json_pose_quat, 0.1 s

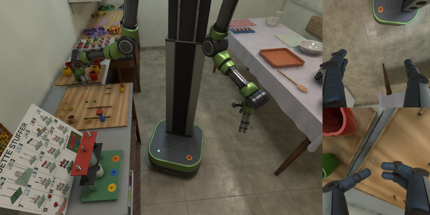R 96 -679 60, 0 0 -100, 52 85 1, 20, tips 0 -19 129, 12 18 131, -12 18 131. L 170 389 25, 0 0 -100, -100 0 0, 126, tips 0 75 145, 12 -74 147, -12 -74 147. Base. Camera 941 119 809, -69 -19 -70, -25 97 -2
{"right": {"position": [0.096, -0.679, 0.060], "rotation": [0.001, 0.271, 0.963, 0.003], "gripper": 0.020, "thumb": [0.000, -0.019, 0.129], "index": [0.012, 0.018, 0.131], "middle": [-0.012, 0.018, 0.131]}, "left": {"position": [0.170, 0.389, 0.025], "rotation": [0.000, -0.708, 0.706, -0.001], "gripper": 0.126, "thumb": [0.000, 0.075, 0.145], "index": [0.012, -0.074, 0.147], "middle": [-0.012, -0.074, 0.147]}, "base": [0.000, 0.000, 0.000]}

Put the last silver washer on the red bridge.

{"right": {"position": [0.094, -0.681, 0.051], "rotation": [-0.001, 0.273, 0.962, -0.001], "thumb": [0.000, -0.020, 0.129], "index": [0.012, 0.018, 0.130]}, "left": {"position": [0.170, 0.389, 0.024]}}
